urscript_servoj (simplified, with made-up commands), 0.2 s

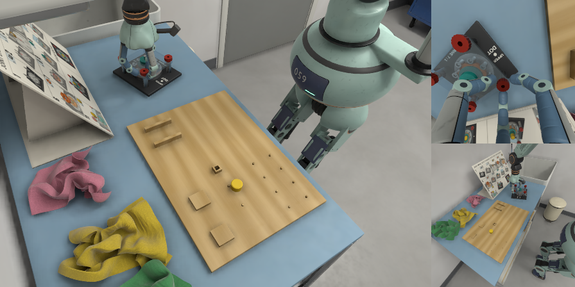R joints 21 41 89 4 44 -62, 509 -199 67, 0 0 -100, 78 63 0, 29, tips 0 -22 147, 20 11 146, -19 11 146. Torso joints 289. Base. Camera 739 479 606, -38 -52 -77, -85 53 6
servoj([0.3630, 0.7097, 1.5564, 0.0704, 0.7617, -1.0904])
rq_move(204)
set_thumb([0.000, -0.022, 0.147])
set_index([0.020, 0.011, 0.146])
set_middle([-0.019, 0.011, 0.146])
set_torso([0.289])
set_base([0.000, 0.000, 0.0000])

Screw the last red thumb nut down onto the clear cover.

servoj([0.3620, 0.7090, 1.5577, 0.0666, 0.7598, -1.6105])
set_base([0.000, 0.000, -0.0003])
